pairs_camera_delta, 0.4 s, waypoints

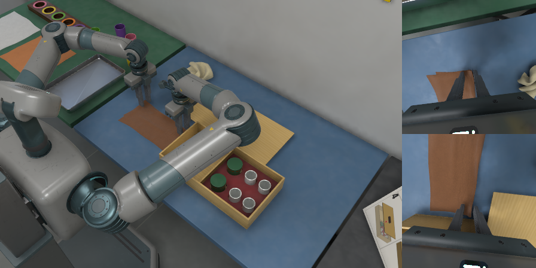R -69 -20 1491, 0 64 77, 68 -56 46, 27. L -237 -139 1591, 0 64 77, 68 -56 47, 27. Base. Camera 1153, -1 -64 -77

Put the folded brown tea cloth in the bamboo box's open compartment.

R: position x=-1 y=-18 z=-22 rotation rx=-0.1 ry=-0.3 rz=-0.4 grip=-1 | L: position x=+0 y=-19 z=-21 rotation rx=+0.1 ry=+0.1 rz=+0.0 | base forward=+0 left=+0 turn_left=+0.0
